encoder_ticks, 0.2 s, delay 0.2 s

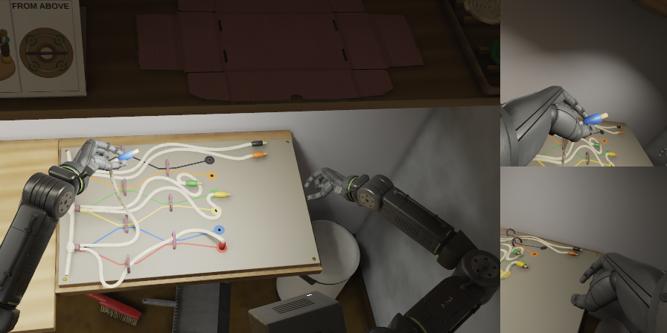R joints 84 74 -93 103 88 -33 48, 560 -287 84, 7 57 -82, 99 -13 0, 13, tips 13 22 105, 13 58 105, 5 36 62, -8 34 55, -18 33 50. L joints 102 64 -76 98 105 -49 63, 574 193 347, 10 -83 -54, -99 -11 0, 5, tips 14 -27 105, 13 -52 106, 6 -37 55, -8 -35 49, -18 -34 44. Torso joints 688. Base. Camera -134 275 1385, 50 -27 -82, -28 -95 14
3005,2894,995,3219,3050,1672,2590,13,13,22,105,13,58,105,5,36,62,-8,34,55,-18,33,50,3206,2771,1179,3163,3240,1493,2761,5,14,-27,105,13,-52,106,6,-37,55,-8,-35,49,-18,-34,44,688,0,0,2048

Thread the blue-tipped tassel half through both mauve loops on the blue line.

3003,2894,994,3218,3048,1675,2589,13,13,22,105,13,57,105,5,37,62,-8,34,55,-18,34,49,3220,2854,1166,3097,3166,1456,2789,0,14,-35,103,14,-45,104,6,-37,56,-8,-35,50,-18,-34,45,689,0,0,2048
